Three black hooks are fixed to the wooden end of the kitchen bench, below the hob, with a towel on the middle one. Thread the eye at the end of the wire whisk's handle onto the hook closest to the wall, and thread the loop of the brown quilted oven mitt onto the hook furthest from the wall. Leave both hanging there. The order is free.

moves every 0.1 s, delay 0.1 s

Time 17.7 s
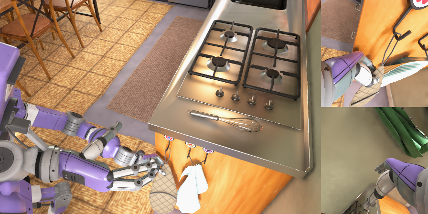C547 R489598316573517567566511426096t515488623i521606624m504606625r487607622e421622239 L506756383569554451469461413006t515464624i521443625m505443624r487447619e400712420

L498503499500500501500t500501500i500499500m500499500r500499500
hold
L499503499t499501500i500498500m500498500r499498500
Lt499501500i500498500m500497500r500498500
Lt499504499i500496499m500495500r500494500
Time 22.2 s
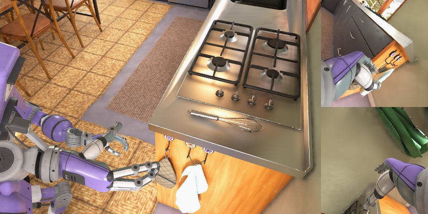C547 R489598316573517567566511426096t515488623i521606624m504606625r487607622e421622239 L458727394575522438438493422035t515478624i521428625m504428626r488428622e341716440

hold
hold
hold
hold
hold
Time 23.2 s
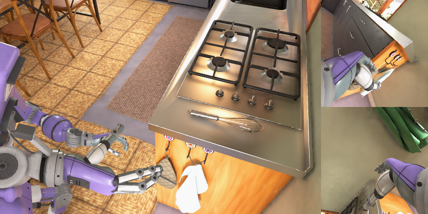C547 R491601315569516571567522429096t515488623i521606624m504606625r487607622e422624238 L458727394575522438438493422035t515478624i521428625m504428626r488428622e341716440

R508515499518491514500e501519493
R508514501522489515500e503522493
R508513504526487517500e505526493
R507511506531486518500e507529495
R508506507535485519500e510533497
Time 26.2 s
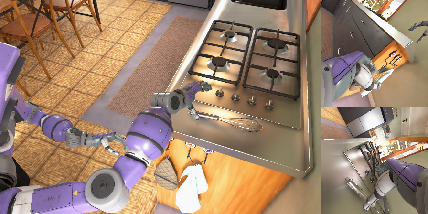C547 R538661404558581509527470591096t515488623i521606624m504606625r487607622e470644312 L458727395575522438438493422035t515478624i521428625m504428626r488428622e341716440

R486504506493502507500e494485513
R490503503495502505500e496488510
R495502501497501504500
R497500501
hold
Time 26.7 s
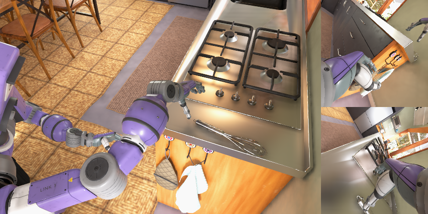C547 R532663406549587499533482593096t515488623i521606624m504606625r487607622e467637319 L458727395575522438438493422035t515478624i521428625m504428626r488428622e341716440

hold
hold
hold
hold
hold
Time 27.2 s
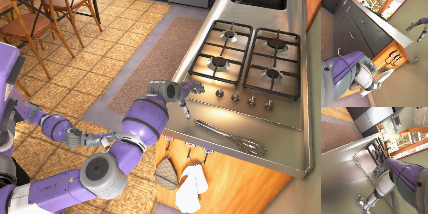C547 R532663406549587499533482593096t515488623i521606624m504606625r487607622e467637319 L458727395575522438438493422035t515478624i521428625m504428626r488428622e341716440

R502500496501501501500t500505501i500495501m500494500r500494500
R505501492502502503500t500511501i500489501m500489500r500489500
R508501489503503505500t500511501i500488501m500488500r500488500
R509501488504503506500t500512500i500488500m500488500r500488500
R509501487505503506500t500512500i500489500m500488500r500488500
R510502486505503506500t500512500i500489500m500488500r500488500
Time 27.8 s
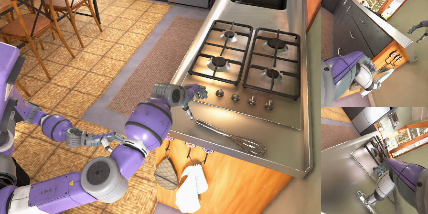C547 R535663402543590501537481591077t515500624i521592626m504593625r488593622e468638317 L458727395575522438438493422035t515478624i521428625m504428626r488428622e341716440

R510502486505503506500t500513500i500489500m500488500r500488500
R509502487504503506500t500511500i500488500m500488500r500488500
R510502486504503506500t500510500i500488500m500488500r500489500
R510503487505503506500t500508500i500495500m500495500r500495500
R511504488505503506500t500502500i500496500m500496500r500496500
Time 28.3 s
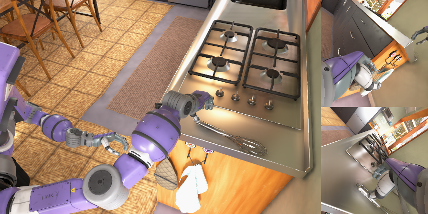C547 R539664395533594507545478586041t515518624i521574626m504574625r488575622e469641313 L458727395575522438438493422035t515478624i521428625m504428626r488428622e341716440

R511505488504503506500t500503500
R511506489503503505500i500496499
R512507491503503505500t500509498i500494499m500496499
R511509493503502504500t500502500i500499500m500499500
R510510495503502503500t500499500i500502500
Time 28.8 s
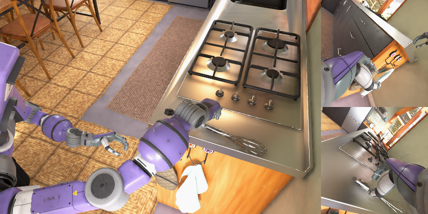C547 R545667389523596513552477582029t515524624i521568625m504570625r488571622e470644314 L458727395575522438438493422035t515478624i521428625m504428626r488428622e341716440

R510509496502502502500
R508507497501501502500i500502500m500501500
R504504499
hold
hold
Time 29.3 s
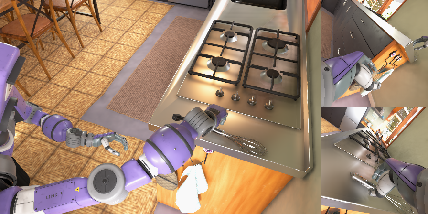C547 R549672387519597516555476580031t515523624i521570625m504570625r488571622e469646318 L458727395575522438438493422035t515478624i521428625m504428626r488428622e341716440

R500502500
R501505501
R502509501
R502510501
R502509501
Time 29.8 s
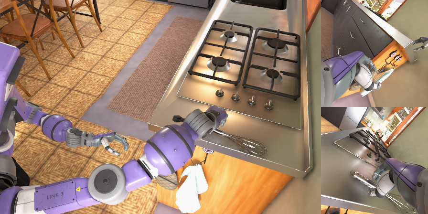C547 R550674387519597515555476580031t515523624i521570625m504570625r488571622e469647318 L458727395575522438438493422035t515478624i521428625m504428626r488428622e341716440

R502508501
R502506501
R501504501
hold
R501504500
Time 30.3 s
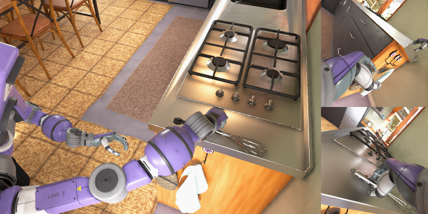C547 R551677388519597516555476580031t515523624i521570625m504570625r488571622e469648319 L458727395575522438438493422035t515478624i521428625m504428626r488428622e341716440

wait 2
R501503500t500504500i500496500m500495500r500495500
hold
R501502500i500496500m500495500r500495500
Rt500503500i500496500m500495500r500495500
Rt500503500i500496500m500495500r500495500
Rt500503500i500496500m500495500r500495500
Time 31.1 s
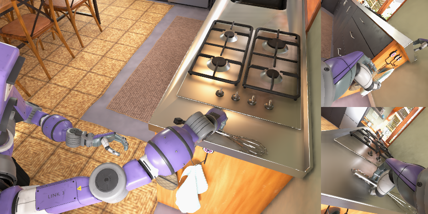C547 R551677388519597515555476580022t515527624i521565625m504564625r488565622e469648320 L458727395575522438438493422035t515478624i521428625m504428626r488428622e341716440

R500501500t500503500i500496500m500495500r500495500
Rt500499500i500496500m500500499r500499500
Ri500495500m500501499
Rt501510497i500496498m500496498r500497499
Rt502521494i499491496m500492498
